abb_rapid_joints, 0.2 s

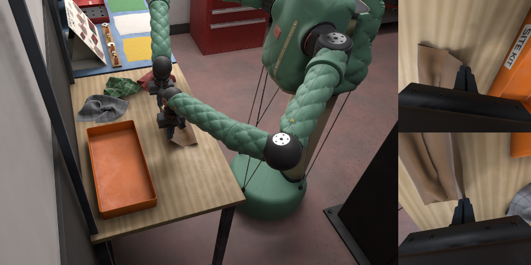R joints 93 32 -110 110 -99 71 -10, 707 -38 923, 7 0 -100, 100 0 7, 2. L joints 84 47 -99 112 76 -77 -22, 716 175 922, 7 0 -100, 100 0 7, 2. Torso joints 737. Base. Camera 967 1176 2011, -25 -65 -72, -95 31 5
T_ROB_R: MoveAbsJ [92.8,31.5,-110.1,109.6,-98.9,70.7,-10.3], vmax, fine, tool0;
T_ROB_R: g_MoveTo 2.1;
T_ROB_L: MoveAbsJ [83.6,46.6,-99.0,112.4,76.2,-77.2,-22.3], vmax, fine, tool0;
T_ROB_L: g_MoveTo 2.1;
Set_torso [737.3];
Set_base [0.0,0.0,0.0];

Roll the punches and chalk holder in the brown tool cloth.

T_ROB_R: MoveAbsJ [94.0,32.3,-109.9,112.8,-100.1,71.6,-7.7], vmax, fine, tool0;
T_ROB_R: g_MoveTo 0.0;
T_ROB_L: MoveAbsJ [84.4,47.9,-98.6,115.8,74.9,-78.0,-20.2], vmax, fine, tool0;
T_ROB_L: g_MoveTo 1.8;
Set_base [0.1,0.0,0.0];
